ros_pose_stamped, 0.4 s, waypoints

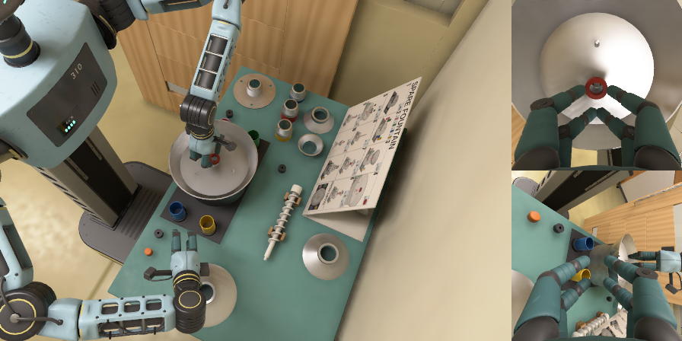R 414 -131 170, -53 65 -55, -12 58 80, 18, tips 19 -17 131, 19 17 131, -19 17 131, -19 -17 131. L 356 112 153, 0 0 -100, 0 -100 0, 28, tips 19 21 131, 19 -23 131, -19 -6 130, -19 7 130. Base. Camera 672 -285 1143, -16 38 -91, 91 42 1
right_pose: {position: {x: 0.4145, y: -0.1310, z: 0.1695}, orientation: {x: 0.178, y: -0.861, z: -0.421, w: 0.224}}
right_gripper: {position: 0.0178}
right_thumb: {thumb_x: 0.0185, thumb_y: -0.0168, thumb_z: 0.1310}
right_index: {index_x: 0.0186, index_y: 0.0173, index_z: 0.1313}
right_middle: {middle_x: -0.0186, middle_y: 0.0172, middle_z: 0.1311}
right_ring: {ring_x: -0.0186, ring_y: -0.0172, ring_z: 0.1312}
left_pose: {position: {x: 0.3562, y: 0.1121, z: 0.1529}, orientation: {x: 1.000, y: -0.001, z: -0.001, w: 0.002}}
left_gripper: {position: 0.0276}
left_thumb: {thumb_x: 0.0186, thumb_y: 0.0210, thumb_z: 0.1310}
left_index: {index_x: 0.0186, index_y: -0.0229, index_z: 0.1312}
left_middle: {middle_x: -0.0186, middle_y: -0.0063, middle_z: 0.1303}
left_ring: {ring_x: -0.0186, ring_y: 0.0066, ring_z: 0.1304}
base: {forward: 0.0000, left: 0.0000, turn_left: 0.000}

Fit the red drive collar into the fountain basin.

right_pose: {position: {x: 0.4144, y: -0.1305, z: 0.1694}, orientation: {x: 0.178, y: -0.861, z: -0.421, w: 0.223}}
right_gripper: {position: 0.0179}
right_thumb: {thumb_x: 0.0185, thumb_y: -0.0172, thumb_z: 0.1303}
right_index: {index_x: 0.0186, index_y: 0.0171, index_z: 0.1313}
right_middle: {middle_x: -0.0186, middle_y: 0.0176, middle_z: 0.1312}
right_ring: {ring_x: -0.0186, ring_y: -0.0171, ring_z: 0.1312}
left_pose: {position: {x: 0.3567, y: 0.1123, z: 0.1410}, orientation: {x: 1.000, y: 0.001, z: -0.001, w: 0.001}}
left_gripper: {position: 0.0130}
left_thumb: {thumb_x: 0.0186, thumb_y: 0.0175, thumb_z: 0.1303}
left_index: {index_x: 0.0186, index_y: -0.0163, index_z: 0.1295}
left_middle: {middle_x: -0.0186, middle_y: -0.0024, middle_z: 0.1292}
left_ring: {ring_x: -0.0186, ring_y: 0.0028, ring_z: 0.1292}
base: {forward: 0.0000, left: -0.0005, turn_left: 0.000}
